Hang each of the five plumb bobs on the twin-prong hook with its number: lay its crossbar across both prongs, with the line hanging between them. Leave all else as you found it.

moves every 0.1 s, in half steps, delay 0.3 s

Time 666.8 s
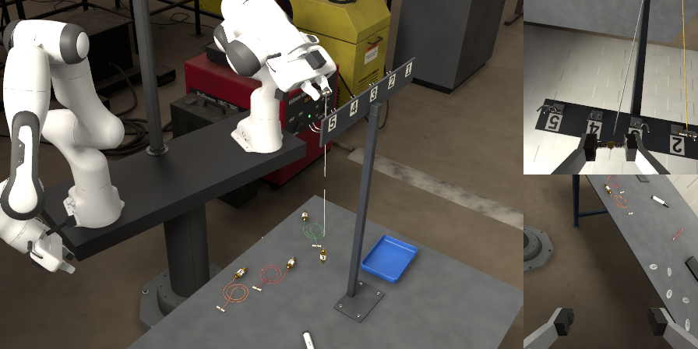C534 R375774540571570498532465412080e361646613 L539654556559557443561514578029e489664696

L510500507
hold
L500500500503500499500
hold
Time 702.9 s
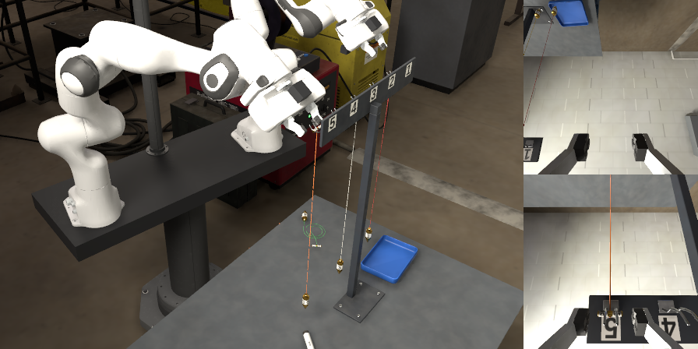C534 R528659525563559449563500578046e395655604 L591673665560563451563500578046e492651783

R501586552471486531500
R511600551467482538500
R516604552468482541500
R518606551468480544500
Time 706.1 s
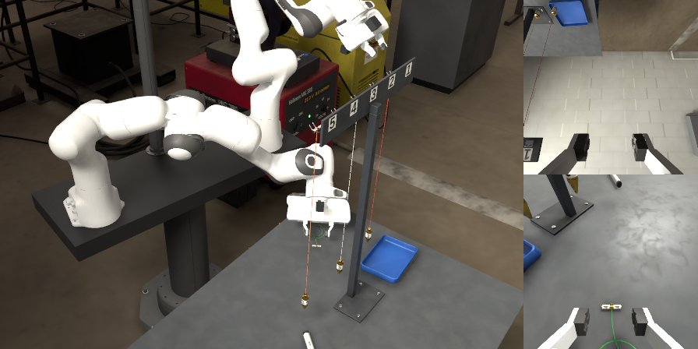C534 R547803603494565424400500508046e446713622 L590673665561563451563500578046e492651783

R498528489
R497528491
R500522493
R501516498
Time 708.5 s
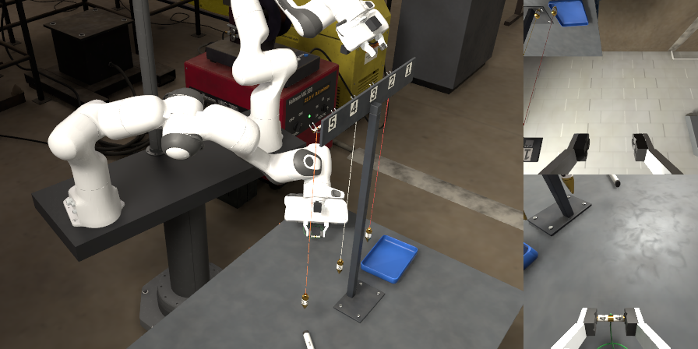C534 R544801603495566425400501508029e445711620 L591673665561563451563500578046e492651783

R470390552505488489500e445402492
R476388546506486487500
R490384539506486487500
R501380530505486486500
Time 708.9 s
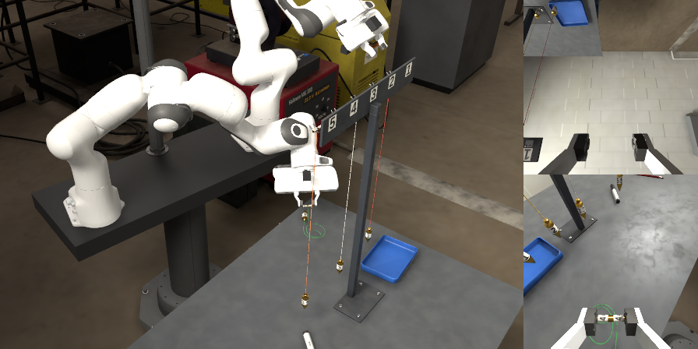C534 R537778614507568427400509499029e436687618 L591673665560563451563500578046e492651783

R510376521505486486500
R514374519503486485500
R517374518503484485500
R519376518503484485500e453462509
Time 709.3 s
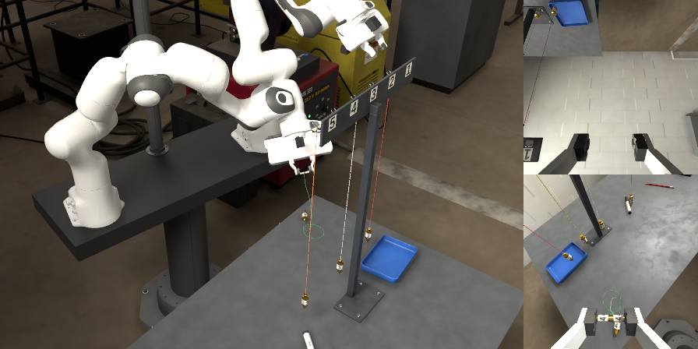C534 R535752622522569431403520488029e423668619 L591673665560563451563500578046e492651783

R518376517500484486500
R518378517500484486500
R517378518498484484500
R515388513498484484500
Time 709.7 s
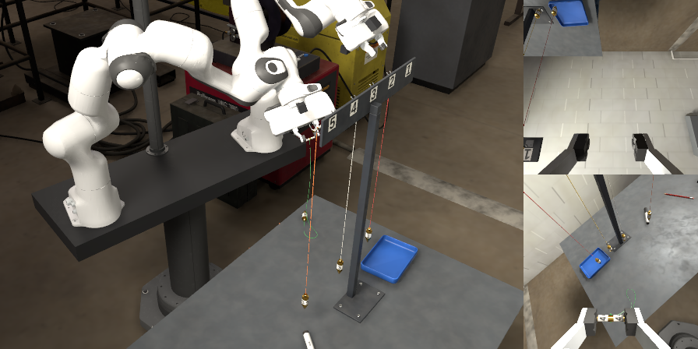C534 R539724626538567436408531477029e412658622 L590673665561563451563500578046e492651783

R510404510498484484500
R507416504498484484500
R503428502497484486500
R502438501495484487500
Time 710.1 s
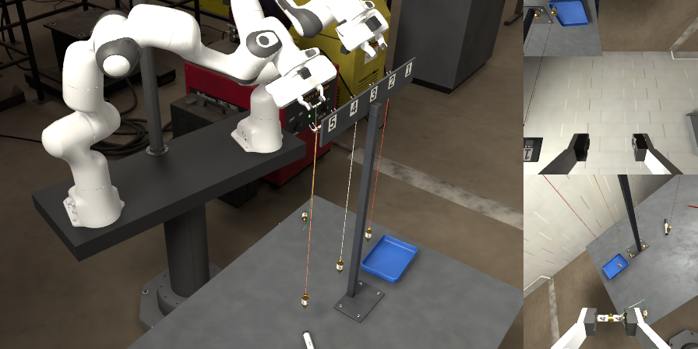C534 R543698630553561441416541465029e403652626 L591673665561563451563500578046e492651783

R502442501495482487500
R501442498493482488500
R498442492490484490500
R497440483488484492500
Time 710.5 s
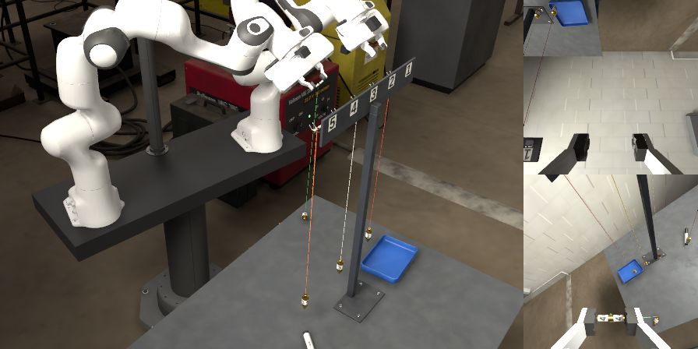C534 R543682631567552447426548453029e396649630 L591673665561563451563500578046e492651783

R497438469486486495500
R495438453484486502500
R494440441484488506500
R493442428484492509500
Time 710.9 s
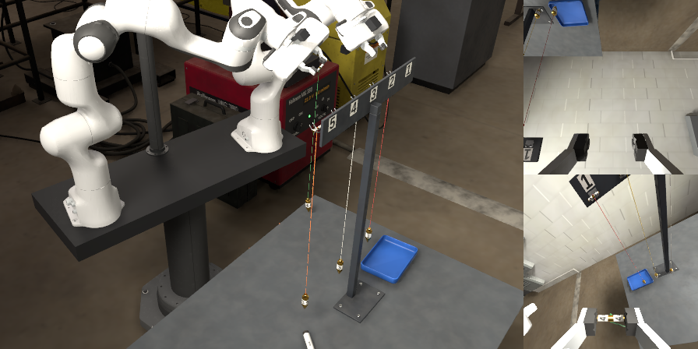C534 R543668628576544453436548440029e390647633 L590673665561563451563500578046e492651783

R496452403487494513500
R498466382487496515500
R499482362487496515500
R499494359487496515500
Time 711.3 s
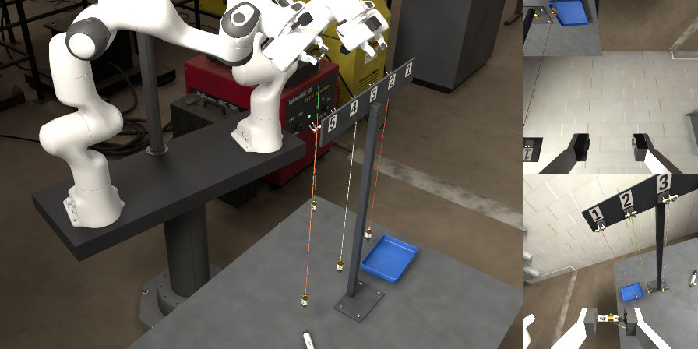C534 R542655614578543454439536430029e387646633 L590673665561563451563500578046e492651783

R494498363489498517500
R490500375489498517500
R487500387489498517500e512514450
R485500391490500518500
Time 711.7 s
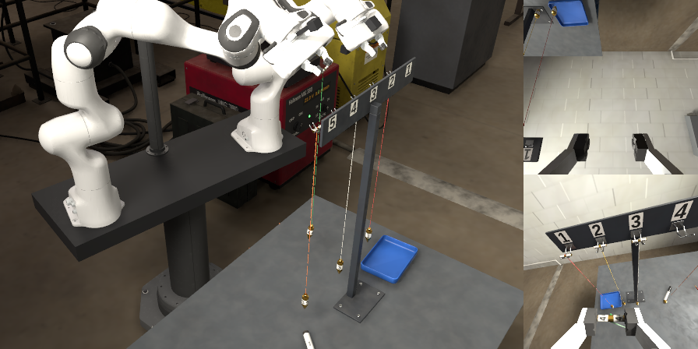C534 R541652583573548452437520425029e391647625 L590673665561562451563500578046e492651783

R486498396493500514500
R488500410495498511500
R489502434497500508500
R494500459498500503500
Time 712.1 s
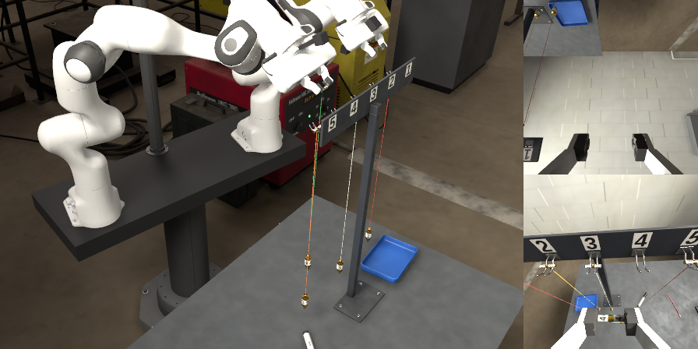C534 R538652557567554449437505423029e394651614 L590673665561562451563500578046e492651783

R498498484
hold
hold
hold
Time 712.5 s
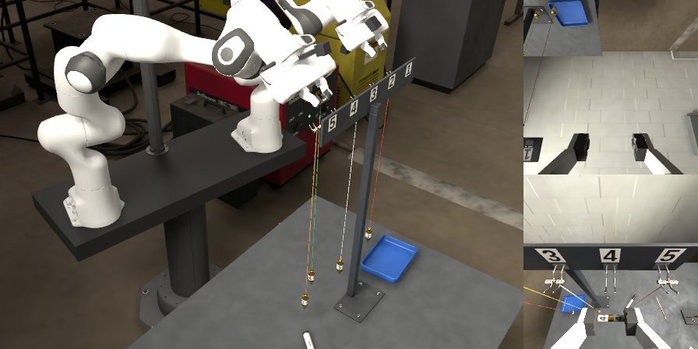C534 R537652544565556449437501422029e396654607 L591673665561563451563500578046e492651783

hold
hold
hold
R501500503
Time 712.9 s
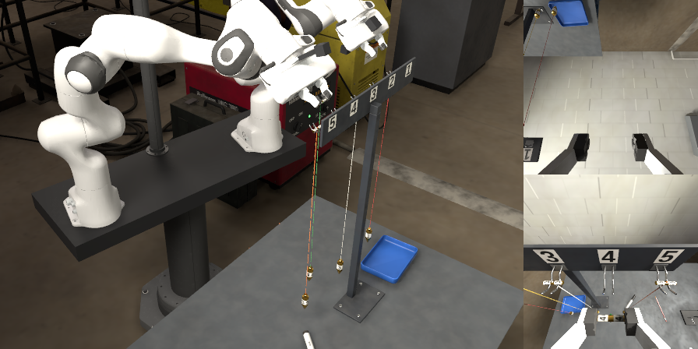C534 R536652544565556448437500422029e396654607 L590673665561563451563500578046e492651783

hold
hold
hold
hold
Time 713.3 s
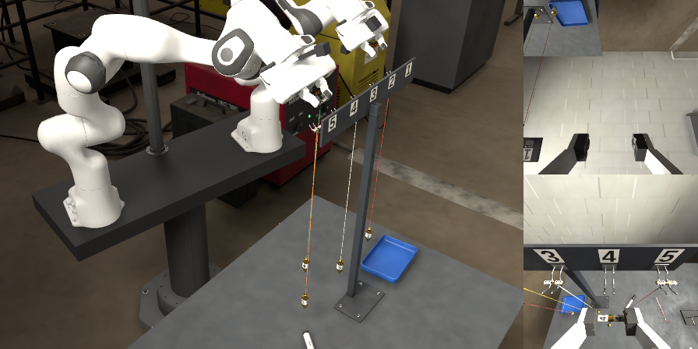C534 R536652545565556448437501422029e396654607 L590673665561563451563500578046e492651783

R504498498
R505498496
R509502494499502502500
R513500492
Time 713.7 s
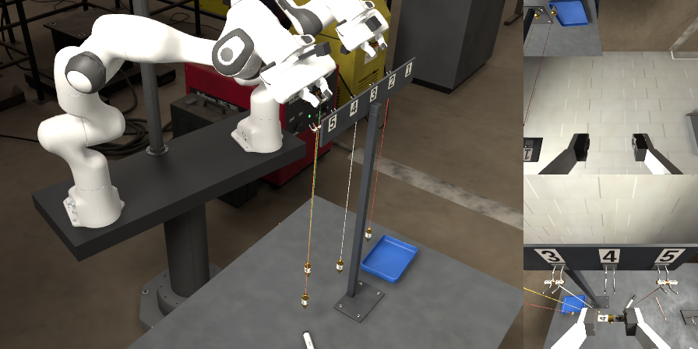C534 R537652545565556448437501422029e396654607 L590673665561563451563500578046e492651783

R516498491
R514500490
R512500489
R514502490500502500500
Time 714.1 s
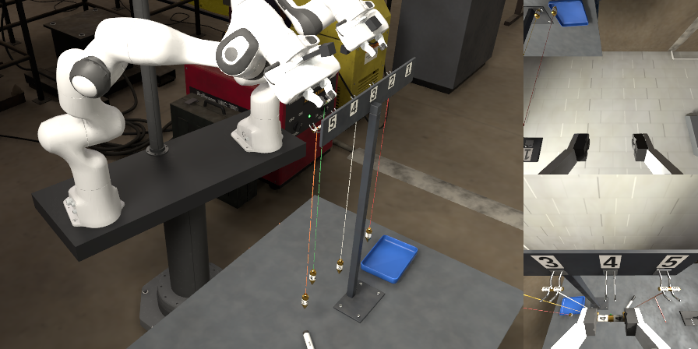C534 R539652543564556448437500423029e399656605 L591673665561563451563500578046e492651783

R512504489
R514506490
R513508487
R513512487
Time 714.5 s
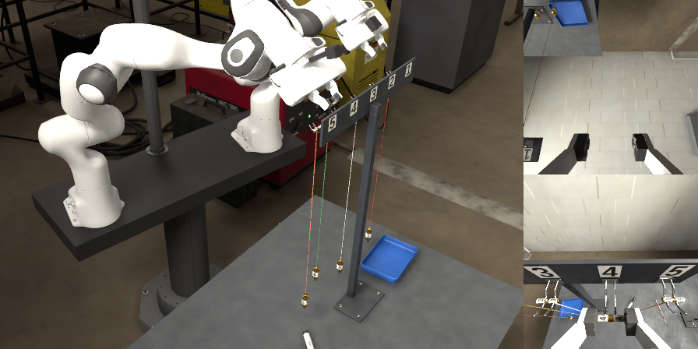C534 R542652541563557447436500423029e403659603 L590673665561563451563500578046e492651783

R511512491
R509510494
R507506497
R503504499
